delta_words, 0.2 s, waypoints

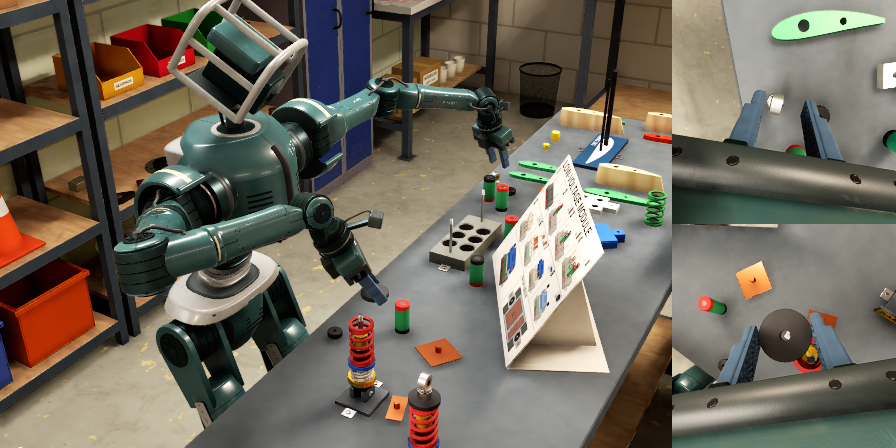R 44 834 1287, 52 85 11, 21 0 -98, 51. L 429 986 2171, 27 94 21, 61 1 -80, 38. Base. Camera 1067, -2 48 88, 100 3 0

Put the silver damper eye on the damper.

R left 14 near 13 tipaway 0 close 5 L left 5 down 11 away 3 cw 1 B500500500
